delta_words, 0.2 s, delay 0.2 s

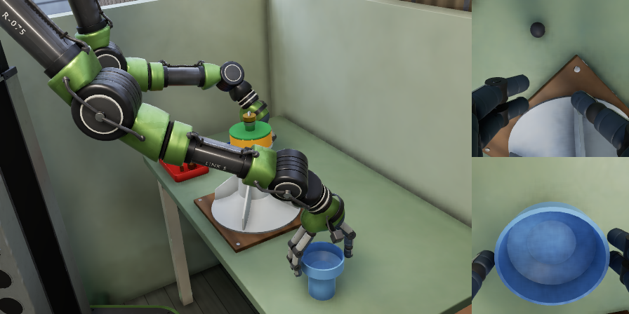R 128 670 765, 0 100 0, -95 0 -30, 104, tips 0 -61 145, 12 60 147, -12 60 147. L 9 656 1263, 0 100 -1, 92 0 -40, 39, tips 0 28 145, 12 -28 146, -12 -27 146. Base. Camera 759, -4 47 88, 100 8 0

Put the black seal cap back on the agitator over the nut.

R right 0 open 1t500500500i500500500m500500500 L right 3 down 64 away 53 ccw 1 open 1t500500500i500500500m500500500 B500500500
